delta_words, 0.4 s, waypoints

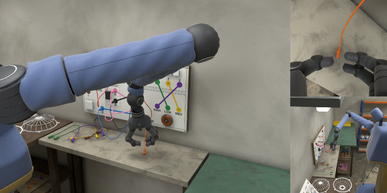R -13 646 1298, 12 96 24, 99 -14 5, 20, tips 0 -22 158, 15 21 160, -15 20 160. Base. Camera 1526, 0 29 96, 100 1 0

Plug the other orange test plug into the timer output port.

R right 4 down 47 away 26 tipaway 7 ccw 3 tipright 3 close 1t500500500i500501500m500500500 B500500500
